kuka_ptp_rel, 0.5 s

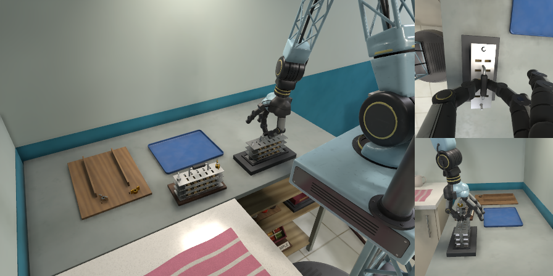R joints 15 27 7 140 24 7 -27, 495 -39 960, 12 9 -99, 99 -11 11, 8, tips 0 -17 175, 30 99 175, 0 15 177, -30 94 176. Torso joints 609. Base. Camera -162 745 1590, 67 -49 -56, -58 -82 1

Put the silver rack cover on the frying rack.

PTP_REL {A1 0.17, A2 0.41, A3 0.19, A4 -0.10, A5 0.01, A6 -0.30, A7 -0.05}
GRIP(13.0)
SET_thumb({thumb_x 0.0, thumb_y -14.7, thumb_z 5.1})
SET_index({index_x 0.0, index_y 1.2, index_z -0.6})
SET_middle({middle_x 0.0, middle_y 20.9, middle_z 8.9})
